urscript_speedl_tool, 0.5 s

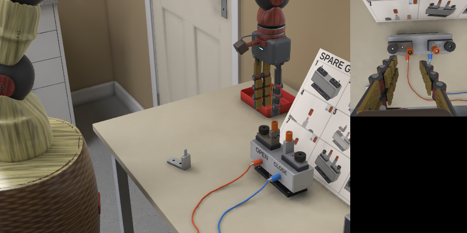R 193 660 1270, -1 100 0, 45 0 -89, 42. Base. Camera 871, -3 47 88, 100 5 0

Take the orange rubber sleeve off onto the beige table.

speedl(in_tool([0.033, 0.009, 0.067, 0.00, 0.00, 0.00]), a=5)
rq_move(174)
set_base([0.000, 0.000, 0.000])
